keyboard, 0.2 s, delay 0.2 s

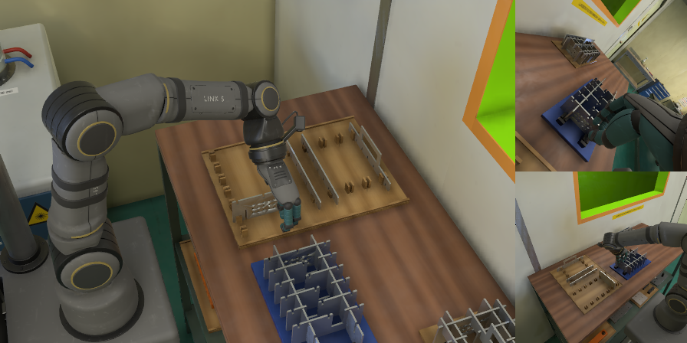R 48 899 746, 1 100 -3, 35 -3 -94, 10, tips 12 28 105, 18 50 105, 3 51 105. Base. Camera 1015, 0 72 69, 100 0 0

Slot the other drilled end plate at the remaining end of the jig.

> a10 f9 w26 e1 x1
